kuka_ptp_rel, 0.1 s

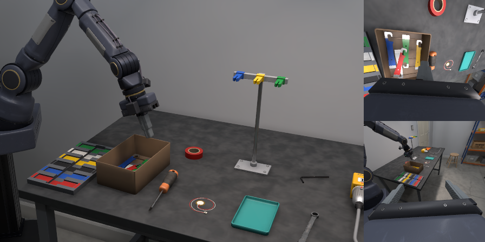R joints -6 9 -7 110 59 65 64, 424 -59 332, 16 93 -32, 99 -15 5, 110. L joints 63 17 20 93 -34 38 116, 377 610 134, 22 29 -93, 56 74 36, 0. Torso joints 485. Camera 1640 459 715, -90 18 -39, 19 98 2

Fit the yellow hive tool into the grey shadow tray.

R: PTP_REL {A1 0.01, A2 0.06, A3 0.00, A4 -0.05, A5 0.01, A6 0.01, A7 -0.01}
L: PTP_REL {A1 -0.59, A2 1.82, A3 0.16, A4 -2.63, A5 0.76, A6 3.49, A7 -0.86}
L: GRIP(0.3)
